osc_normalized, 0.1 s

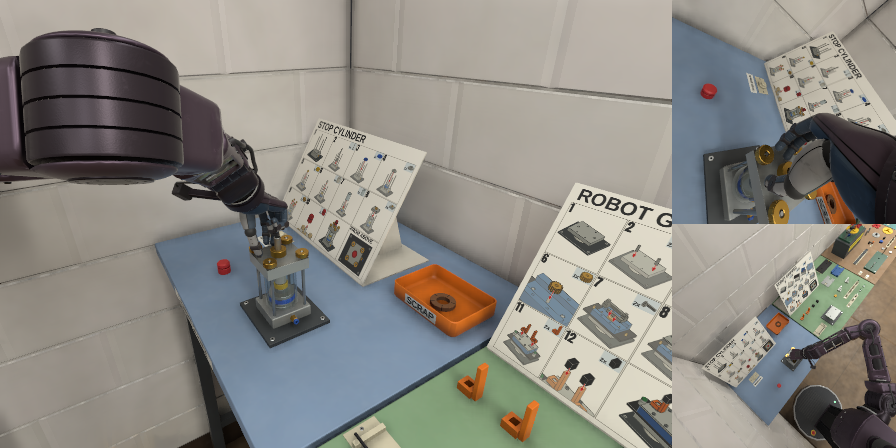R 478 -112 998, 6 -7 -100, 74 67 0, 28, tips 13 19 104, 21 62 106, 5 58 104, -8 34 55, -18 33 50. Base. Camera 275 -691 1328, 46 77 -44, 86 -52 -1

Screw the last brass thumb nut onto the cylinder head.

[-0.024, 0.057, -0.009, 0.000, 0.000, 0.000, 0.31, 0.000, 0.000, 0.000, 0.006, 0.013, -0.003, -0.001, 0.012, 0.005, 0.000, 0.000, 0.000, 0.000, 0.000, 0.000, 0.000, 0.000, 0.000]
